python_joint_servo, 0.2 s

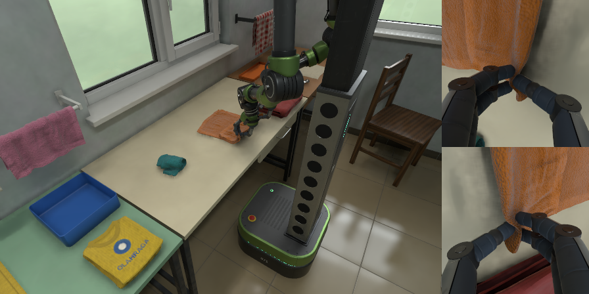R joints -38 -22 88 9 -77 36, 267 -100 204, 44 0 -90, 90 0 44, 0, tips 0 -9 143, 12 8 145, -12 7 145. L joints -39 -21 87 9 -78 36, 271 93 204, 44 0 -90, -90 1 -44, 0, tips 0 6 142, 12 -9 145, -12 -10 145. Torso joints 842. Base. Camera -282 1031 979, 46 -64 -62, -82 -57 -3
right.servo_j([-0.671, -0.377, 1.531, 0.157, -1.349, 0.627])
right.gripper.move(0.000)
right.move_thumb(0.000, -0.009, 0.143)
right.move_index(0.012, 0.008, 0.145)
right.move_middle(-0.012, 0.007, 0.145)
left.servo_j([-0.687, -0.358, 1.516, 0.155, -1.353, 0.632])
left.gripper.move(0.000)
left.move_thumb(0.000, 0.006, 0.142)
left.move_index(0.012, -0.009, 0.145)
left.move_middle(-0.012, -0.010, 0.145)
torso.move(0.842)
base.move(0.000, 0.000, 0.000)

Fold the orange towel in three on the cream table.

right.servo_j([-0.668, -0.374, 1.519, 0.165, -1.345, 0.620])
right.move_thumb(0.000, 0.012, 0.132)
right.move_index(0.012, -0.009, 0.136)
right.move_middle(-0.012, -0.009, 0.137)
left.servo_j([-0.680, -0.352, 1.503, 0.166, -1.363, 0.622])
left.move_thumb(0.000, -0.013, 0.131)
left.move_index(0.012, 0.008, 0.137)
left.move_middle(-0.012, 0.008, 0.137)
